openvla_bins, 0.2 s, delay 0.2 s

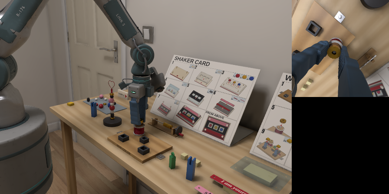R -20 85 923, -2 95 32, 43 -28 86, 28. Base. Camera 1245, 2 -95 -32

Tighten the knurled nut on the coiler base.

129 129 125 128 193 149 0 128 128 128
